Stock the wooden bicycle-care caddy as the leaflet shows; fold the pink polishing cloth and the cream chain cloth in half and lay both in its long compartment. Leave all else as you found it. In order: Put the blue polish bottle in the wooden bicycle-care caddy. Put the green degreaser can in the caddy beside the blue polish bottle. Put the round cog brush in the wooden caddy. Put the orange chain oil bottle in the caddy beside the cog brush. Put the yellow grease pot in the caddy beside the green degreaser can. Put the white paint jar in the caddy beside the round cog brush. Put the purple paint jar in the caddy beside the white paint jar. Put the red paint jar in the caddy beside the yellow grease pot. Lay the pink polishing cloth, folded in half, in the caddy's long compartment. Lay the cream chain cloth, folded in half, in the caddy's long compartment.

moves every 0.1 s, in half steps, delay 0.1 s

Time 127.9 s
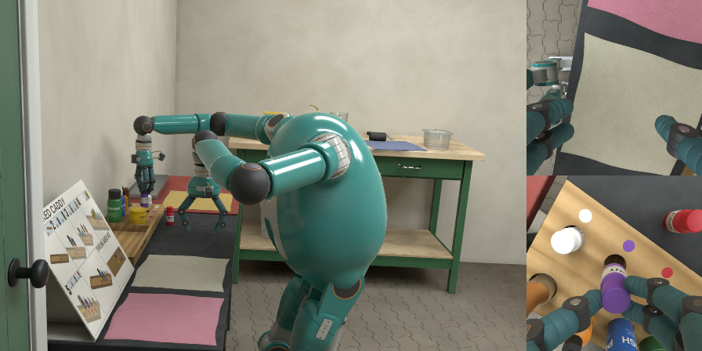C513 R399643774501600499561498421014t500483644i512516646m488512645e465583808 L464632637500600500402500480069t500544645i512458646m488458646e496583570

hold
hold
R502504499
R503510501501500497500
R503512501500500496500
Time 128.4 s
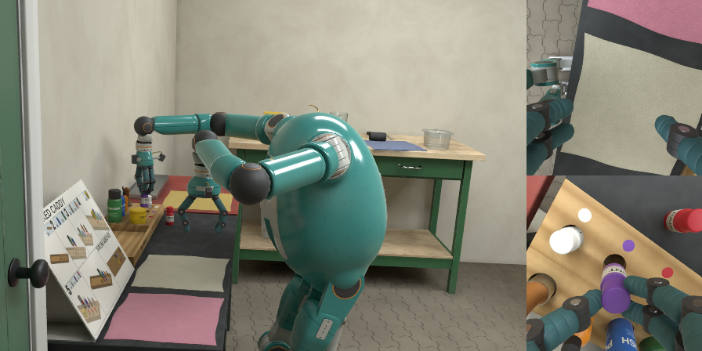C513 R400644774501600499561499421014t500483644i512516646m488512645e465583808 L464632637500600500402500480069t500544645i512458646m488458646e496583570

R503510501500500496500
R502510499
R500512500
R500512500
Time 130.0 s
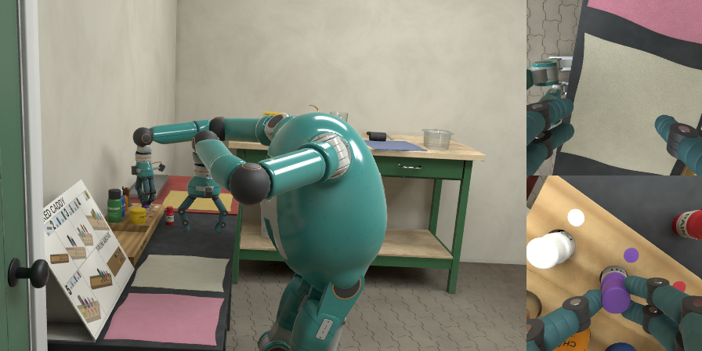C513 R400654774503600499561497421014t500483644i512516646m488512645e465588807 L464632637500600500402500480069t500544645i512458646m488458646e496583570

R499510498
R500500500
hold
hold
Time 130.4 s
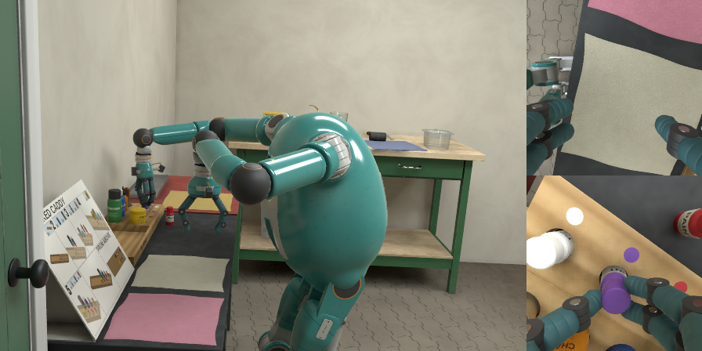C513 R400654774503600499561497421013t500483644i512516646m488512645e465588806 L465632637500600500402500480069t500544645i512458646m488458646e496583570

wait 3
Rt500510496i500489496m500494498
Rt500504499i500496499m500498500
Rt500499500i500501500m500501500
Rt500498500i500502500m500502500
Rt500497500i500503500m500503500
Rt500496500i500504500m500504500
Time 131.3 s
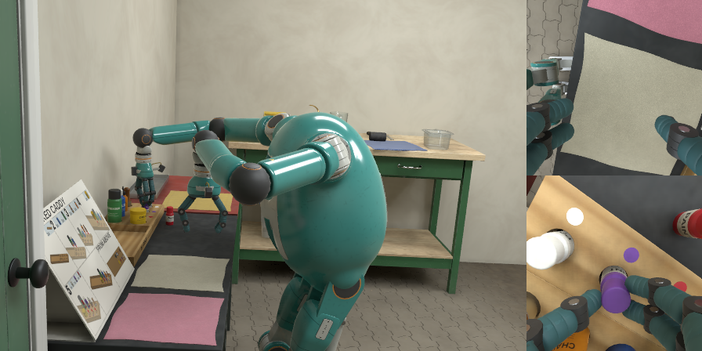C513 R400654774503600499561497421017t500482645i512518647m488514646e465588806 L464632637500600500402500480069t500544645i512458646m488458646e496583570

Rt500495500i500505500m500508500
hold
Rm500505501
Rt500499501m500503501
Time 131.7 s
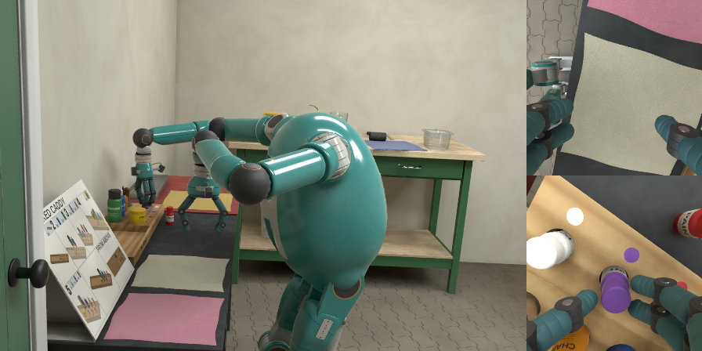C513 R400654774503600499561497421028t500477645i512522647m488520646e465588806 L464632637500600500402500480069t500544645i512458646m488458646e496583570

R500498500
R500480500
R502458499t500497500i500503500m500504500
R516440495t500495500i500505500m500505500
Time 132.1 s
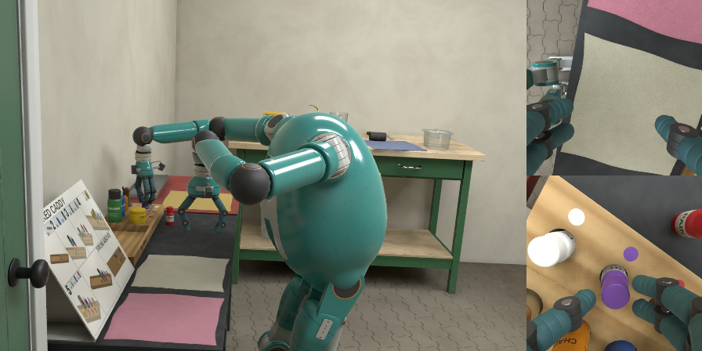C513 R400651774503600499561497421031t500475646i512523647m488523647e465587807 L464632637500600500402500480069t500544645i512458646m488458646e496583570

R532436488501500502500
R553464481
R572504472501500502500
R578530471502500503500
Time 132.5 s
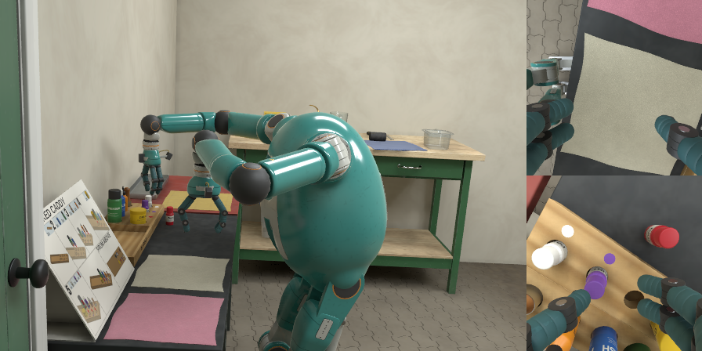C513 R409642771502600499561498421040t500471646i512528647m488528647e469582811 L464632637500600500402500480069t500544645i512458646m488458646e496583570

R573534471
R557528479
R538520485500502500500
R518510492
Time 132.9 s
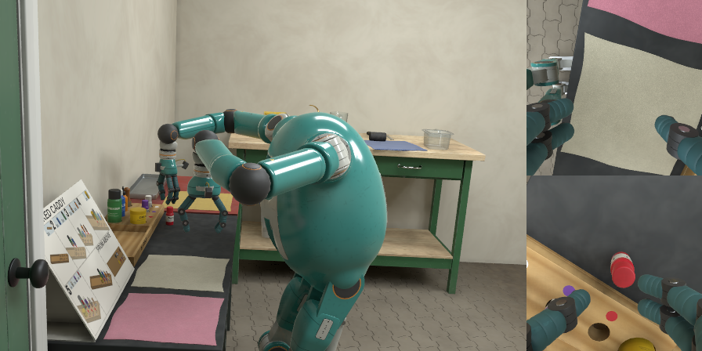C513 R423648765500600500561500421040t500471646i512528647m488528647e475581816 L465632637500600500402500480069t500544645i512458646m488458646e496583570

R505504497500500500500
hold
hold
R499514503t500504500i500497500m500496500
R499530503t500506500i500495500m500495500
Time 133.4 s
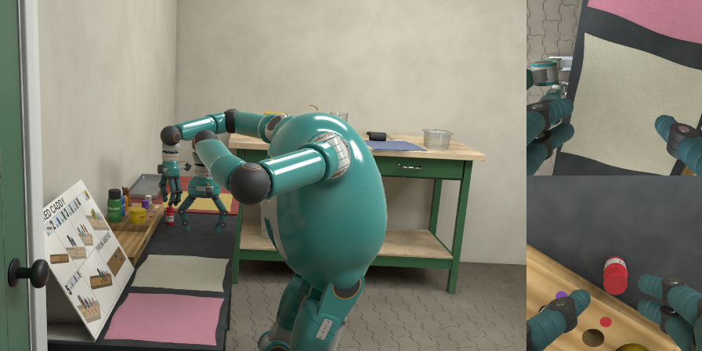C513 R424649764500600500560500420040t500471646i512528647m488528647e476581817 L464632637500600500402500480069t500544645i512458646m488458646e496583570

R500536500499500498500i500495500m500495500
R500530500t500504500i500495500m500496500
R500516500t500504499i500497499m500496499
R500506500t500502500i500498500m500498500
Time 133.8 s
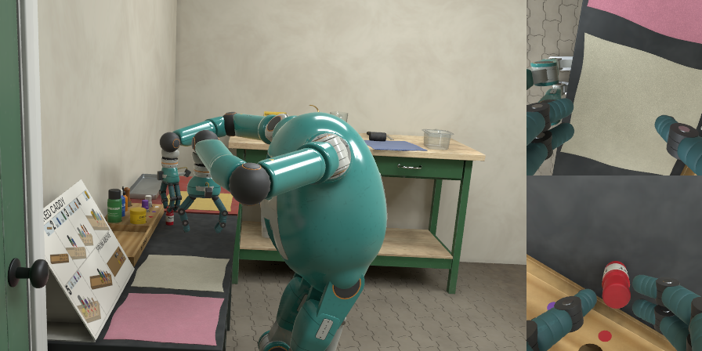C513 R424656765501600500560500420029t500477646i512523647m488523647e476584816 L464632637500600500402500480069t500544645i512458646m488458646e496583570

Rt500505499i500497499m500497499
Rt500503500i500497500m500497500
Rt500504500i500496500m500496500
Rt500504501m500496501
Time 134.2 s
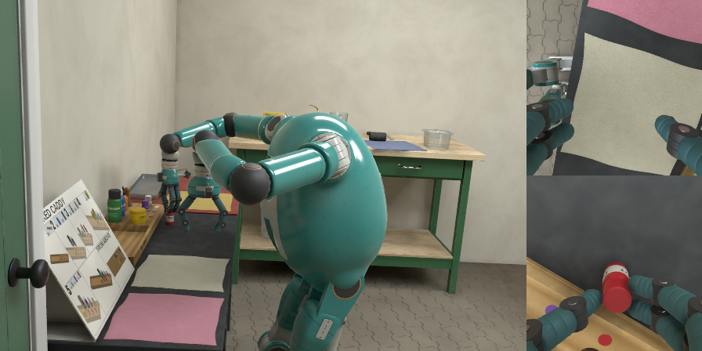C513 R424656765501600500560500420021t500481645i512519646m488519646e476584816 L464632637500600500402500480069t500544645i512458646m488458646e496583570

Rt500504500i500496500m500496500
Rt500499500i500501500m500495500
Rt500505498i500496499m500496499
Rt500512495i500491497m500494497
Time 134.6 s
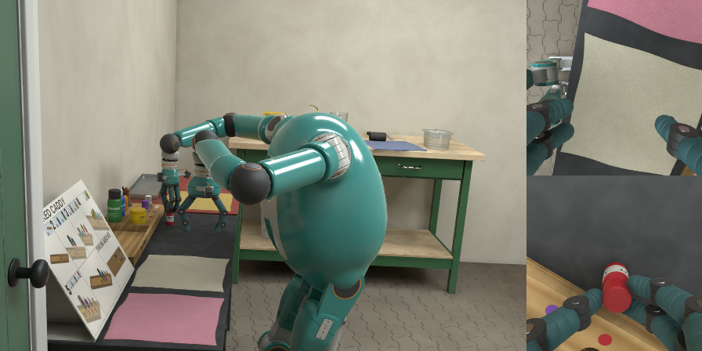C513 R424656765500600500560500420017t500482646i512519647m488515647e476584816 L464632637500600500402500480069t500544645i512458646m488458646e496583570

hold
R500496500t500511496i500490497m500493497
R500476500
R497452499500498500500
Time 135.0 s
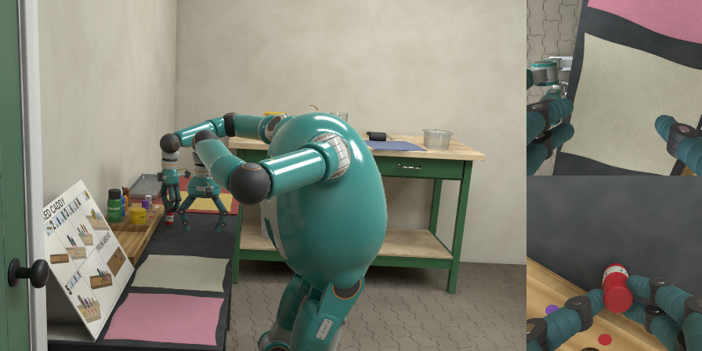C513 R424656765501600500560500420014t500485645i512518646m488514646e476584816 L464632637500600500402500480069t500544645i512458646m488458646e496583570

R483432494500492500500
R465428488500484500500e477478484
R445452481499474498500
R431482477499468498500t500511496i500489497
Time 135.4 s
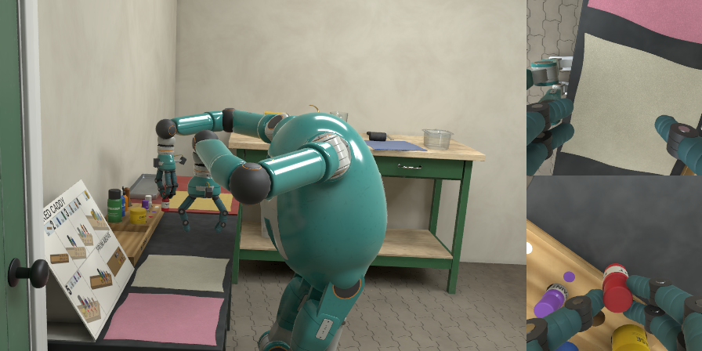C513 R419642763500600500567500426014t500485645i512518646m488514646e474580815 L465632637499600500402499480069t500544645i512458646m488458646e496583570

R426504476499466498500t500513495i500488496m500492497
R429510477500466500500t500510496i500490496m500494498
R443510482500472500500t500511496i500489496m500493498
R460508486498482501500t500513495i500488496m500492498
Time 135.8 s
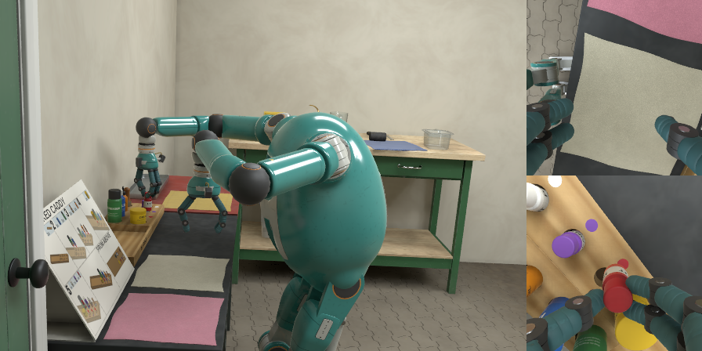C513 R403643758502600499583498445014t500485645i512518646m488514646e463585804 L464632637500600500402500480069t500544645i512458646m488458646e496583570

R477504492499490503500t500511496i500489497m500493498
Rt500510496m500494498
Ri500489496
hold
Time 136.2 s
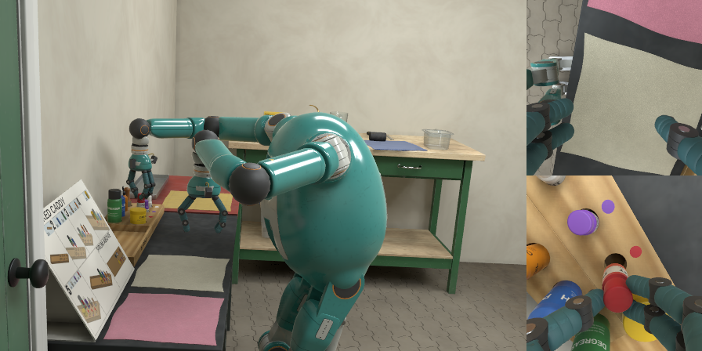C513 R399643757501600499587498450014t500485645i512518647m488514646e459586800 L464632637499600500402499480069t500544645i512458646m488458646e496583570

hold
R501504502501500497500
R502508503502500496500
R502512503504500495500
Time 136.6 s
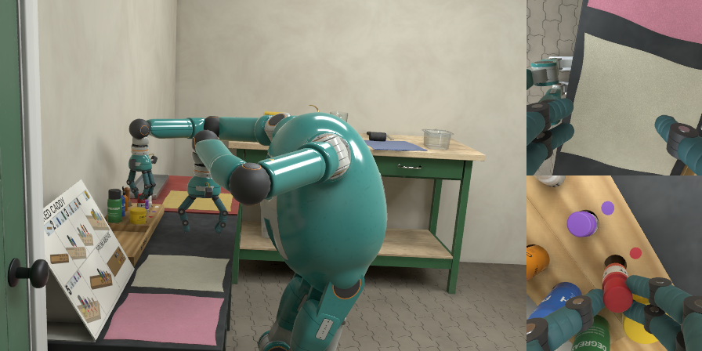C513 R399644757502600500587498450014t500485645i512518647m488514646e459586800 L464632637500600500402500480069t500544645i512458646m488458646e496583570

R501512502
R500510500502500499500
R500510500
R500512500
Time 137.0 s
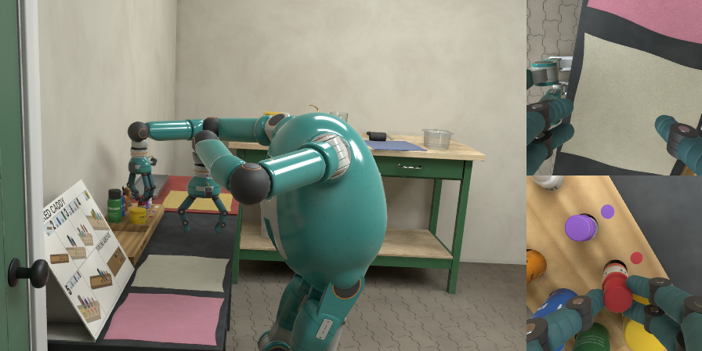C513 R400647758504600502587497450014t500485645i512518647m488514646e458588799 L464632637500600500402500480069t500544645i512458646m488458646e496583570

R500512500
R500512500
R500512500
R500512500
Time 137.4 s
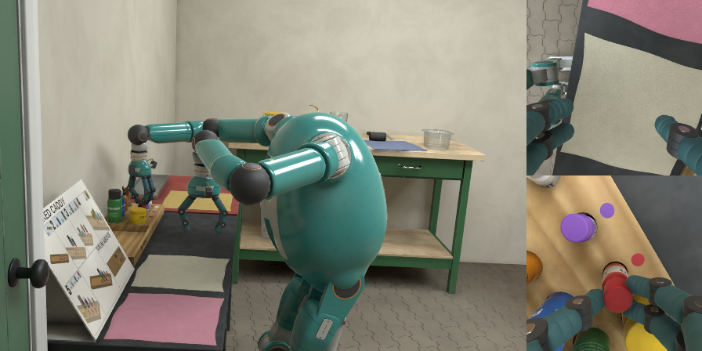C513 R400649758504600502587497450014t500485645i512518647m488514646e458588799 L464632637500600500402500480069t500544645i512458646m488458646e496583570

R500510500
R500510500
R500510500
R500512500
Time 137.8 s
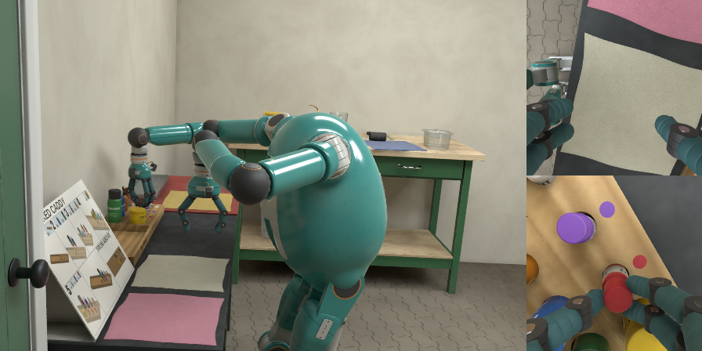C513 R400651758504600502587497450014t500485645i512518647m488514646e458590799 L464632637500600500402500480069t500544645i512458646m488458646e496583570

R500512500
R500512500
R500512500
R500512500
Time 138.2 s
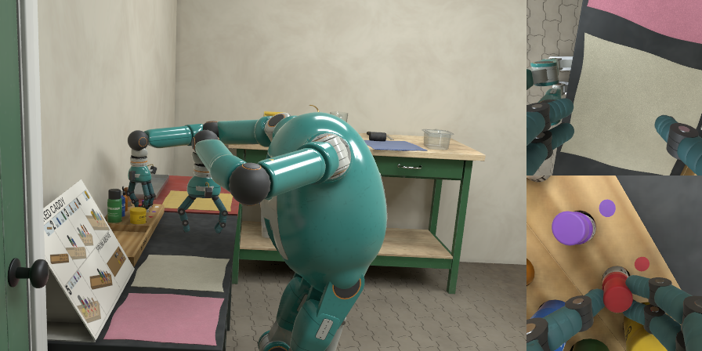C513 R400654758504600502587497450014t500485645i512518647m488514646e458591799 L464632637500600500402500480069t500544645i512458646m488458646e496583570

R500500500i500489496
Rt500511495i500488495m500493497
hold
hold
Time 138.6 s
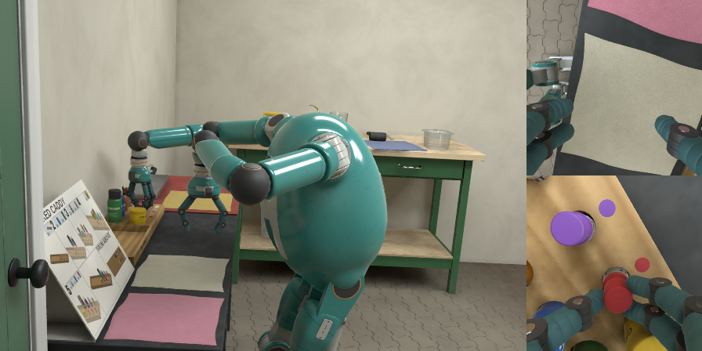C513 R400654758504600502587497450013t500485645i512517646m488514646e458591798 L464632637500600500402500480069t500544645i512458646m488458646e496584570

Rm500494498
hold
Rt500511496i500489496m500495498
Rt500505498i500495498m500497499
Rt500499500i500501500m500501500
Rt500498500i500502500m500502500
Rt500497500i500503500m500503500
Rt500496500i500503500m500504500
Rt500494500i500504500m500506500
